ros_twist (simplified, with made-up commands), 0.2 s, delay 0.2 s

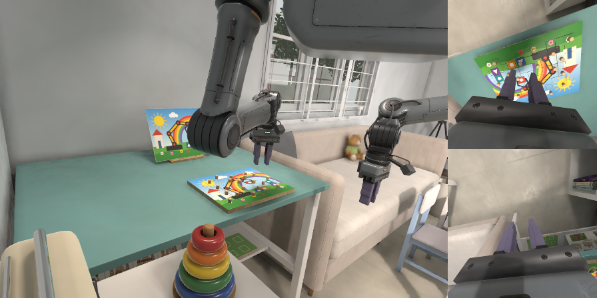R 290 -136 72, 0 0 -100, -81 59 0, 28. L 308 215 132, 0 0 -100, -45 89 0, 28. Base. Camera -552 104 408, 92 27 -27, 30 -95 8

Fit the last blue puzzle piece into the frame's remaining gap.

finished: true
